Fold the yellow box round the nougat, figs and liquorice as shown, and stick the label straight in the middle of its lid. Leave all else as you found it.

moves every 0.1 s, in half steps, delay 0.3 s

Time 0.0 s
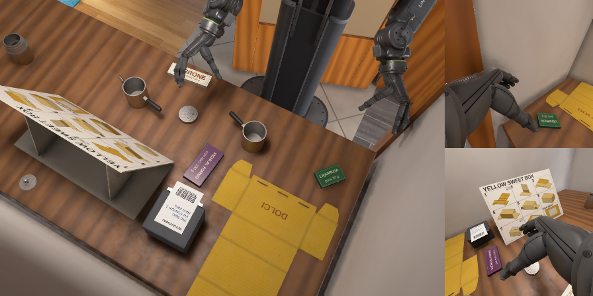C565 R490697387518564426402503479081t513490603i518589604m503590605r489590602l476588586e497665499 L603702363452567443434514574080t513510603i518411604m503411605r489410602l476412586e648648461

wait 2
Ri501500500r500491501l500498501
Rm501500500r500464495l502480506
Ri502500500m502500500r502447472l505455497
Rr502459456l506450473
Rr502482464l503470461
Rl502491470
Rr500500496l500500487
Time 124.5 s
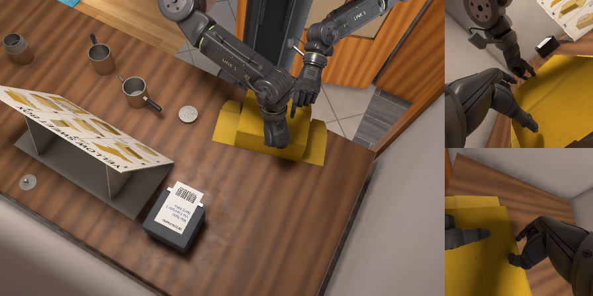C565 R541726360490596525538527412018t513517602i514558605m505537554r492536547l482535543e480666420 L556721383486590459529544585061t513511603i513411604m505463562r491466555l482467550e630683464

Rt501504499 L509504507523500491500
Rt501503499 L512506509532500488500
L513510511537500487500
L511512510533500489500
L507514508525500492500
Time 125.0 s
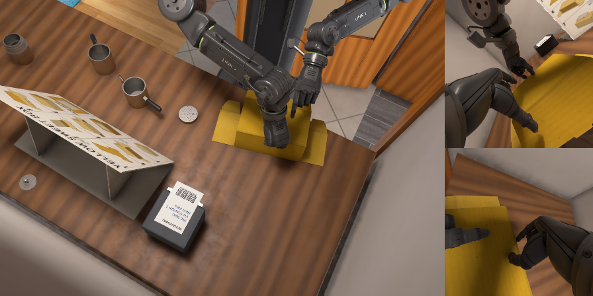C565 R541726361490596525538527412016t513519602i514558605m505537553r491536547l482536543e480666420 L557721384488593465530537588061t513511603i513411604m505463562r491466555l482467550e632683460

L504516507516500492500
L502518503
L501516502
L499510503
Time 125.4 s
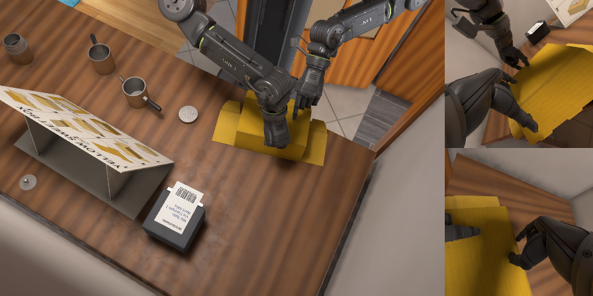C565 R541726360490596525538527412016t513519601i514558605m505537553r491536547l482536543e480666420 L559724386494598483531518593061t513511603i513411604m505463562r491466555l482467550e633684455

hold
hold
hold
Rt501500501i500502501 L499498498
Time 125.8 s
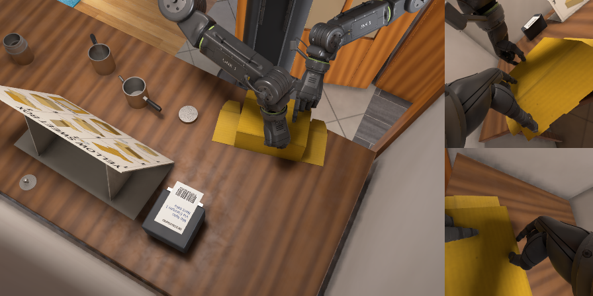C565 R541726360490596525538527412016t513519601i514558605m505537553r491536547l482536543e480666420 L559727386495599485531516594061t513511603i513411604m505463562r491466555l482467550e633684455

Rt500488504i500514502m500499504r500500502l501499503
R499498503t499478504i499524501m500501506r500497505l501498505 L498498497
Rt499474501i499525498m500500508r500497506l501498506 L498498497
Rt500480497i500516497m500500506r500499505l500499502 L498498497
R498496501t500490498r500500504l500500501 L498498497
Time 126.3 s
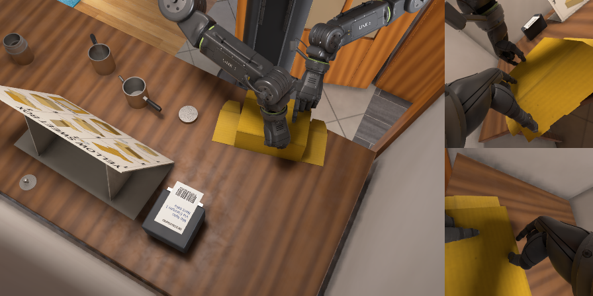C565 R541726360490596525538527412027t513512604i513568607m505537555r492536548l482535544e480666420 L559727385495599485531516594061t513511603i513411604m505463562r491466555l482467550e633684454

Rt500497499r500500502l500500502 L498498497
R498496501l500500501 L498498497
Rl500500501 L498498497
L498498497
